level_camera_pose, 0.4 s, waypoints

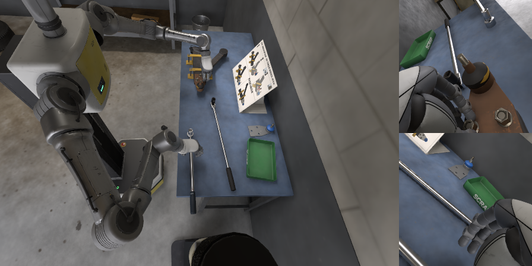R 10 879 391, 0 100 0, 97 0 25, 43, tips 14 21 134, 25 81 135, 7 80 136, -11 81 131. L 94 930 969, -1 100 1, -29 -1 96, 8, tips 17 -40 133, 25 -66 134, 5 -62 133, -11 -45 62. Base. Camera 1025, 6 87 50, 100 -7 0
R503720348500600500597500525043t500500500i500500500m500500500r500500500 L523733492499600501471499596008t500500500i500500500m500500500r500500500 B500500500

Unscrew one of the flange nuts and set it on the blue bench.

Rt500499500 L523733491499600500406500534000t501480492i498511497m501508497r500499498
